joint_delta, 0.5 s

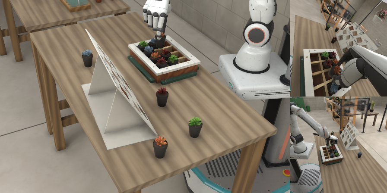R joints 31 4 112 13 88 -137, 483 -99 148, 0 2 -100, 41 91 2, 27, tips 20 32 177, 21 98 178, 9 63 94, -14 59 84, -30 58 76. Torso joints 457. Base. Camera 761 1387 914, -11 -79 -60, -99 13 1

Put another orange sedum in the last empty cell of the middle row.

R500508511509475496485t500505499i501495499m500500500r499500500l501500500 B500500500
